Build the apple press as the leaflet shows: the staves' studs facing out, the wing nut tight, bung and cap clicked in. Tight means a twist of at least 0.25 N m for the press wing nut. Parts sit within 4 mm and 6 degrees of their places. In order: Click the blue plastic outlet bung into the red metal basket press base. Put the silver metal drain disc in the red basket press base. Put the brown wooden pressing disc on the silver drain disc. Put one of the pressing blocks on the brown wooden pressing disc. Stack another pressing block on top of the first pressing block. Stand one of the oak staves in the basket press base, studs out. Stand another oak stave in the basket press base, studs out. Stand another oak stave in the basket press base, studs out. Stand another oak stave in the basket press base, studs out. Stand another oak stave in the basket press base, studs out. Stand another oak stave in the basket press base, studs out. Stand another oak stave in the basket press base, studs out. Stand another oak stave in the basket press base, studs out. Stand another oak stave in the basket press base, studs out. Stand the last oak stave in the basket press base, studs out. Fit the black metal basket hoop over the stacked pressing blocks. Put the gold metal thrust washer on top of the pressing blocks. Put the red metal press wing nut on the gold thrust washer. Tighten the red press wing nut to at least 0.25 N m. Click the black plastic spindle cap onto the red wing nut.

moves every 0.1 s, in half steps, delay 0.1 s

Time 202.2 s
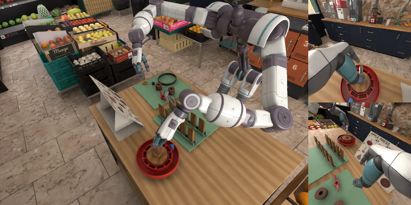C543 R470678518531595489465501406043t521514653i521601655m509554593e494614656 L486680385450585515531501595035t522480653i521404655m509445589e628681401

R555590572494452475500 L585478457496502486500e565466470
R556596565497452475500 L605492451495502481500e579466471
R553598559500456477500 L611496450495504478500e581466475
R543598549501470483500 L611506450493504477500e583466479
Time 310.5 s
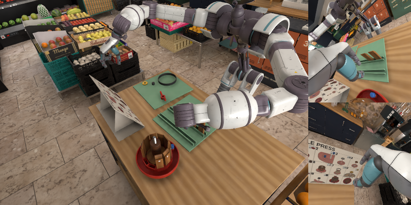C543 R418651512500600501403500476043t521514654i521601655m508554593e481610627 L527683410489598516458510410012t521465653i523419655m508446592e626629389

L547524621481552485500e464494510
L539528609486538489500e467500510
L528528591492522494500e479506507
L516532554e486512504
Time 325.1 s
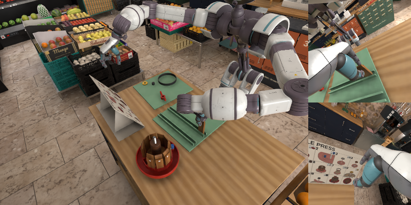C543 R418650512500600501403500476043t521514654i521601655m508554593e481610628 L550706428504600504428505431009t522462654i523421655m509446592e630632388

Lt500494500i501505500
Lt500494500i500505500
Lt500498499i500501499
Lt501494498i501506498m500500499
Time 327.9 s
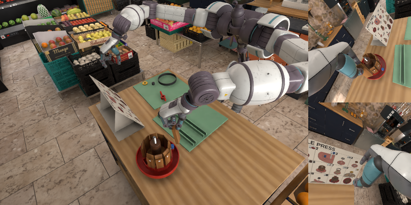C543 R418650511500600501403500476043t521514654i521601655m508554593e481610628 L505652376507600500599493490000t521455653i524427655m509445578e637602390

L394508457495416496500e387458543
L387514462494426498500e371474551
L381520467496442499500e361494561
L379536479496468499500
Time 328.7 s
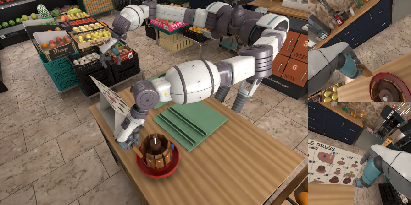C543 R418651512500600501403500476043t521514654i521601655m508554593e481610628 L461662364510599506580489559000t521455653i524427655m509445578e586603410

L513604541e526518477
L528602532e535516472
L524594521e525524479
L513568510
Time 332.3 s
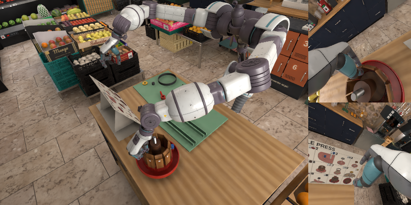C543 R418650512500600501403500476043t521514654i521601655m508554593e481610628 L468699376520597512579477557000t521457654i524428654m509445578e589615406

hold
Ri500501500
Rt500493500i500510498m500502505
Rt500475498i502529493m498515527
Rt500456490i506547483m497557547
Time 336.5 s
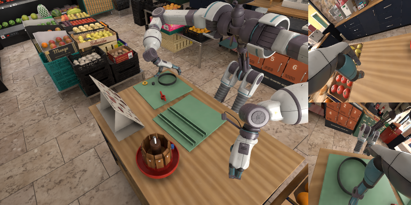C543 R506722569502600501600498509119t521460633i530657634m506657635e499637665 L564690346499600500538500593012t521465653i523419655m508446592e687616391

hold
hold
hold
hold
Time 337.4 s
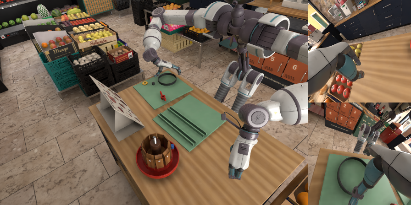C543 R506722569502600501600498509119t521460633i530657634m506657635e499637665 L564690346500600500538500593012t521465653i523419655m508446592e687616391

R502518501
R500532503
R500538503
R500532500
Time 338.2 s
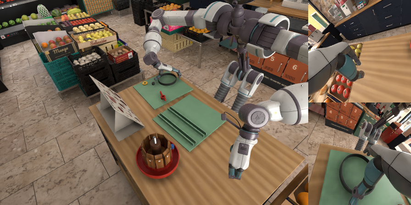C543 R506730569502600501600498509119t521460633i530657634m506657635e499639664 L564690346500600500538500593012t521465653i523419655m508446592e687616391

Rt500504506i500494505m500495505
Rt500508508i500491508m500492508
Rt500511509i500489509m500489509
Rt500510507i500489509m500489509
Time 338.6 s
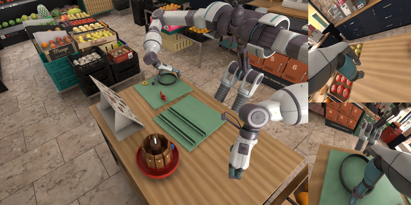C543 R506730569502600501600498509119t521463638i530652638m506653639e499639664 L564690346500600500538500593012t521465653i523419655m508446592e687616391

Rt501500501i500488508m500488508
Rt500495495i500488507m500489507
Rt500496497i500497501m500499500
Rt500504502i500495502m500499499
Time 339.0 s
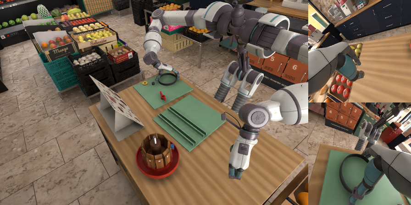C543 R506729569502600501600498509119t522465640i530642647m506640649e499639664 L564690346500600500538500593012t521465653i523419655m508446592e687616391

Rt502512506i499492502m500498498
Rt501516508i499487504m500494500
Rt500513506
R500500500t500514506i499482506m500490503
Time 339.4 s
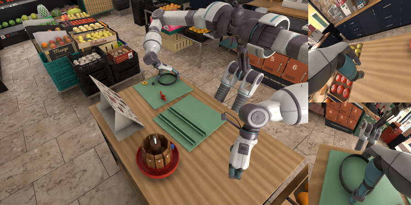C543 R506730569502600501600498509119t521470642i530641647m506640648e499639664 L564690346500600500538500593012t521465653i523419655m508446592e687616391

R502498501
Rt499512504
R502498501t498511504i500481507
R500496500
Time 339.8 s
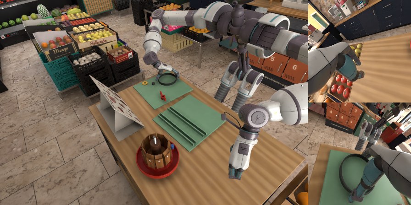C543 R506729569502600501600498509119t523472644i530641647m506640649e499639664 L564690346500600500538500593012t521465653i523419655m508446592e687616391

R500494500
R500488500t497510503m500489503
R500476497
R500462490500502500500
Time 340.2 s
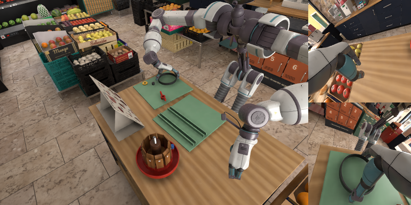C543 R506728569502600501600498509119t522472644i531641647m506640649e499639664 L564690346500600500538500593012t521465653i523419655m508446592e687616391

R501442463500506500500t496509502m501489502e487484484
R503426431500512500500e474482469
R500424406500524500500e466486456
R500430396501534498500e464490446
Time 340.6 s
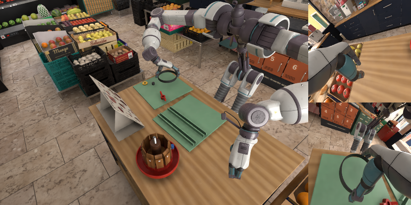C543 R506715560502600501600498502119t522473644i531642647m506641649e496636661 L564690346500600500538500593012t521465653i523419655m508446592e687616391

R495434389500542500500t496507502m500487503e467488448
R494436388498546499500e470488451
R492440387497546500500e471488449
R492442387497546500500e471486444
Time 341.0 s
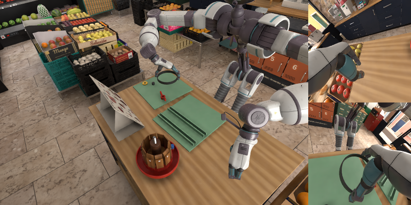C543 R506702537502600501596499472119t521473644i531642647m506641649e489634650 L564690346500600500538500593012t521465653i523419655m508446592e687616391

R490444383497548500500t496506502i499479507e472484445 L500500500
R488446383497548500500e473482441
R486446382497548500500e474478439
R485448384497546500500e475476435
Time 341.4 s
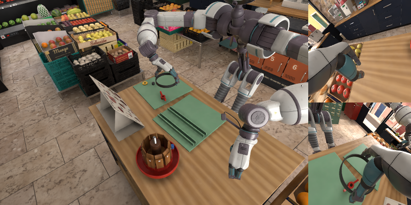C543 R504691513502600502582500442119t520472644i531641648m506640649e483630637 L564690346500600500538500593012t521465653i523419655m508446592e687616391

R483450382496546502500e478472431
R483452380496546502500e479468427
R481454378496548502500t498507502i499479507e481466424
R480458380497548500500e484462416
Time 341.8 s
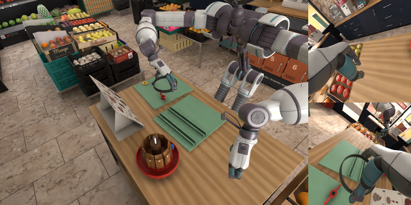C543 R501681488501600501558500419119t520472644i531641648m506640649e478624622 L564690346500600500538500593012t521465653i523419655m508446592e687616391

R479458379496548502500e488456414
R479460379496546502500e492454410
R479464379496546502500e496456405
R477464377498546503500e502448397
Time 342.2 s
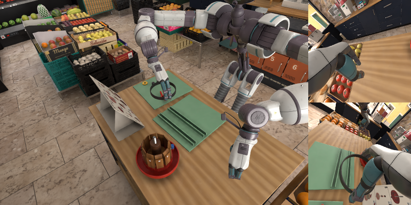C543 R497673463502600500528500404119t521472644i531641648m506640650e476616603 L564690346500600500538500593012t521465653i523419655m508446592e687616391

R478472376498548503500e507450394
R477472375498548503500e514454386
R477478375498546503500t499507502i498478507e519460385
R474484375498546503500e526466380
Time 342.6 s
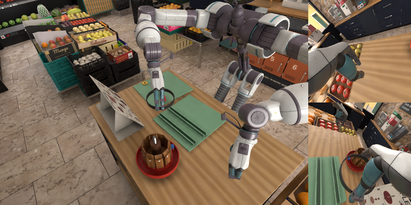C543 R493668438501600500494501400119t521472644i531641648m506640650e477606580 L564690346500600500538500593012t521465653i523419655m508446592e687616391

R475490373498548503500e533474374
R475500373498548503500e540482371
R475512373499546504500e550490366
R475526376499546504500e556504364
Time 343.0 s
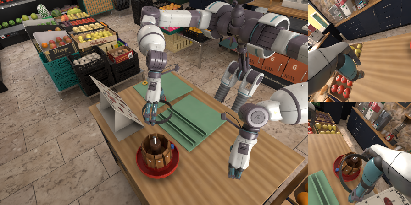C543 R488667412501600500462501408119t522472644i530641648m506640650e484601554 L564690346500600500538500593012t521465653i523419655m508446592e687616391

R478540383498542506500e559522371
R481562398498534506500t496507502i499477507e557540382
R486580428499524504500e544550415
R489580456498514503500e528546448
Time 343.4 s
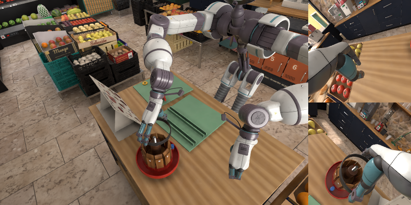C543 R485677389500600501438501421119t522472644i530641648m506640650e496605528 L564690345500600500538500593012t521465653i523419655m508446592e687616391

R494568482e511538476
R495542496e502522494
R498518503e498508499
hold
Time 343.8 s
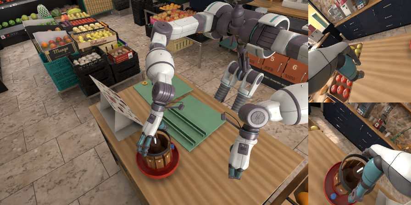C543 R484689385499600500435499424119t522472644i531641648m506640650e500613520 L564690346500600500538500593012t521465653i523419655m508446592e687616391

R500498500499500502500
hold
hold
hold
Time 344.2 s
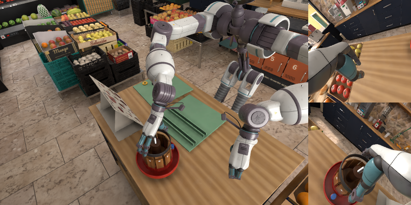C543 R484689385499600499435499424119t522472644i531641648m506640650e500613520 L564690346500600500538500593012t521465653i523419655m508446592e687616391

Rt496507502m502488503
R499502502
R500506503
R500508503
R500508500
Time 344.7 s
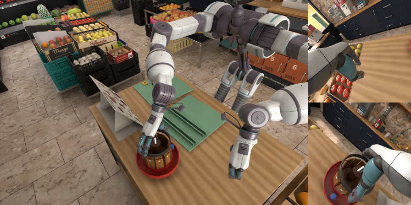C543 R484690385499600499435499424119t522472644i531641648m507640650e500614520 L564690346500600500538500593012t521465653i523419655m508446592e687616391

R500508500
R500508500
R500508500
R500508500
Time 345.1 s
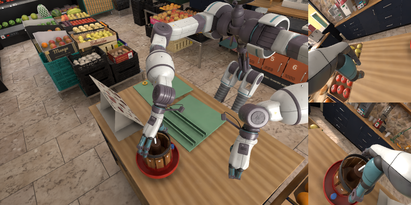C543 R484692385499600499435499424119t522472644i531641648m507640650e500615520 L564690346500600500538500593012t521465653i523419655m508446592e687616391

R502510501
R502510501
R502510501
R500508500
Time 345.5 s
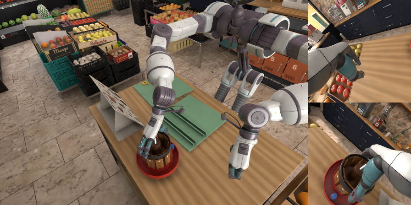C543 R484695385499600499435499424119t522472644i531641648m507640650e500616520 L564690346500600500538500593012t521465653i523419655m508446592e687616391

R500508500
R500510500
R500508500
hold
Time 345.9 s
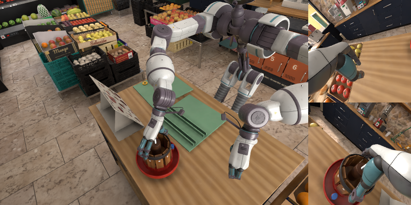C543 R484696385498600499435498424119t522472644i531641648m507640650e500618520 L564690346500600500538500593012t521465653i523419655m508446592e687616391

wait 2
Rt500506502i499483505m500490502
Rt499502501i500494502m500497501
R500500500t500499500i500501500m500501500
R500496500
R500484500t503498499i499500500m500500499
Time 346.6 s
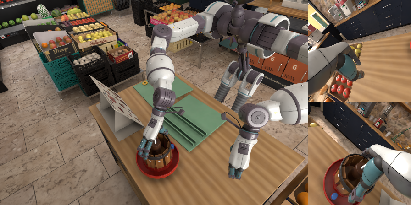C543 R484696385499600499435499424119t522471644i531643647m507641650e500618520 L564690346500600500538500593012t521465653i523419655m508446592e687616391

R500472500t506498498i500499500m500500499e500482503
R500464500t499497497i500502497m500502497e502474504
R502470501t494494496i500507494m500508494
R500482500t495493493i499510492m499510491
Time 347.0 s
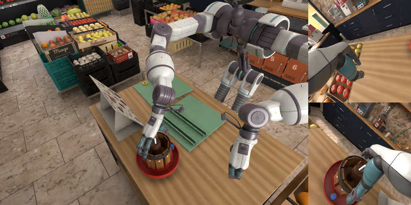C543 R484692385499600499435498424119t526468642i531643646m507642648e500615520 L564690346500600500538500593012t521465653i523419655m508446592e687616391

Rt499492491i499510491m499511490
Rt501494492i499508492m499509491
Rt501497496
Rt500500499
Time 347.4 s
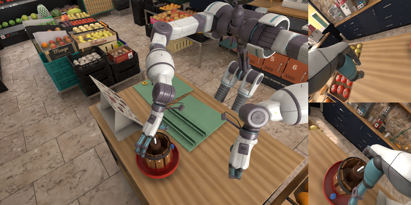C543 R484690385499600499435499424119t521459633i530654636m506654637e500614521 L564690346500600500538500593012t521465653i523419655m508446592e687616391

Rt500501501
Rt500504504i498497504m500491503
Rt503510510i495488511m500459507
Rt500519515i493481515m501415487
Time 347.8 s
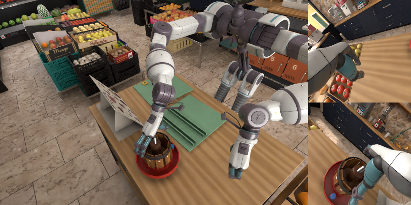C543 R484690385499600499435499424119t521459633i530656634m506656635e500614521 L564690346500600500538500593012t521465653i523419655m508446592e687616391

Rt499522515i494480513m502413464
Rt501517510i496482509m502441455
Rt503510505m502479472
Rt500505502m501495489
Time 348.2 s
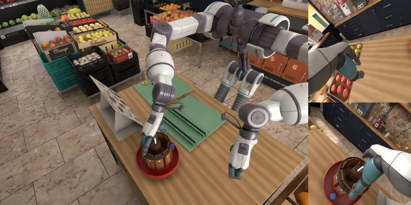C543 R484690385499600499435499424096t522481650i522635650m507561608e500614521 L564690346500600500538500593012t521465653i523419655m508446592e687616391

Rm500499496
Rm500499495
Rm500498495
Rm500498495
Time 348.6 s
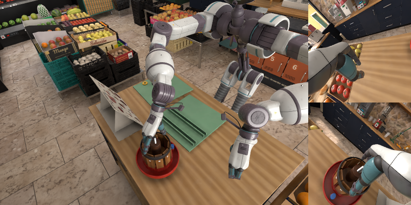C543 R484690385499600499435499424086t522486652i521629652m508557596e500614521 L564690346500600500538500593012t521465653i523419655m508446592e687616391

Rm500497495
hold
hold
Rm501498499
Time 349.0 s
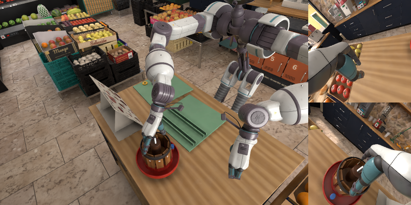C543 R483690386499600499435499424085t522486652i521629652m508554591e500614521 L564690346500600500538500593012t521465653i523419655m508446592e687616391

hold
Rm501499500
Rm500499500
Rm500499501
Rm500500501
Rm500500501
Rm500501502
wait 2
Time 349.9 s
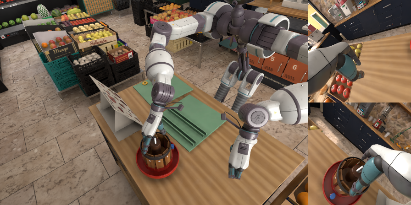C543 R483689386499600499435499424085t522486652i521629652m509554592e500614521 L564690346500600500538500593012t521465653i523419655m508446592e687616391

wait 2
Rm499501502
Ri500495502
R499494504t500504501i500489502m500500501
R489480514t500507502i500486502
R474468543500506500500t500510501i500486500
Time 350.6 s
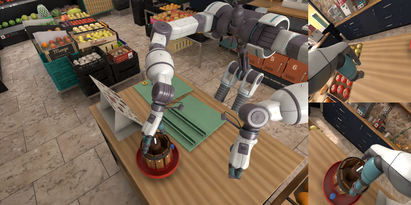C543 R483689386499600499435499424082t522487652i521625654m508555594e499613521 L564690346500600500538500593012t521465653i523419655m508446592e687616391

R459464577500514500500t500511501i500489500e463460570
R454472607500526500500t500511500i500490500e457456583
R456482621501536498500t499510499i500490495e461456589
R462498626501540498500t500509499i501489489e465464587
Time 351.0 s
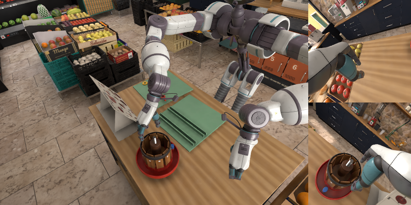C543 R476683400498600499428498431060t522500654i522608655m509554593e493606533 L564690346500600500538500593012t521465653i523419655m508446592e687616391

R468504625501544498500t500509499i500496494e471466582
R472510626504544498500t501509495i501497493e475476577
R477516627504544498500t501509491e477484574
R480520629503546500500t500505493e480490571
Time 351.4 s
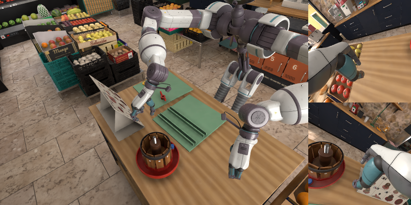C543 R469683425498600499411498455044t522512652i522599646m509554593e485600551 L564690346500600500538500593012t521465653i523419655m508446592e687616391

R483522629503546500500t500502494e484488569
R485526628504544498500t499500499i499501501e485494567
R489528627504544498500t500501497i500501500e486498566
R491534628504546498500e488504564
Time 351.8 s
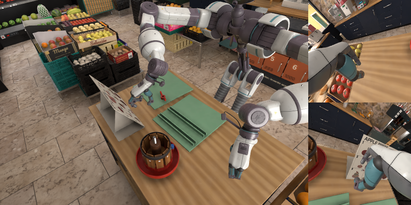C543 R465687452498600499401498485037t523517644i523597643m509554593e481598567 L564690346500600500538500593012t521465653i523419655m508446592e687616391

R492532626503546500500e489506565
R492532626503546500500e490512568
R495538629504546498500e491516567
R495538626504546498500e492518568
